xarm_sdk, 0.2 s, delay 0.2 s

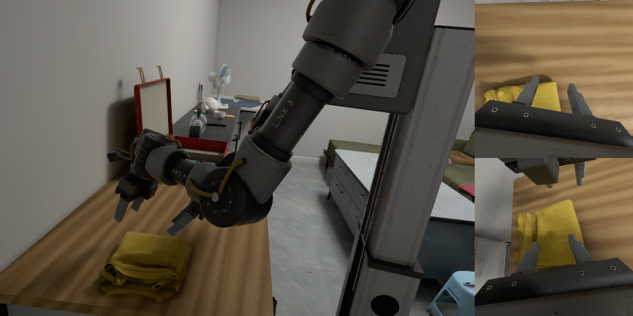R 408 119 94, 62 27 -73, 24 -96 -14, 56. L 549 107 97, 37 -4 -93, -13 -99 0, 56. Base. Camera 128 784 520, 20 -93 -31, -97 -24 10
right.set_servo_cartesian([407.6, 118.8, 94.4, -169.0, -41.6, 7.0])
right.set_gripper_position(436)
left.set_servo_cartesian([548.9, 107.0, 97.2, -179.9, -21.7, -7.3])
left.set_gripper_position(436)
base.move(0.0, 0.0, 0.0)

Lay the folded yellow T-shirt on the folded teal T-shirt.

right.set_servo_cartesian([408.0, 120.9, 93.3, -169.1, -41.6, 7.0])
left.set_servo_cartesian([548.0, 109.8, 96.0, -179.9, -21.7, -7.3])
base.move(0.0, 0.0, -2.4)
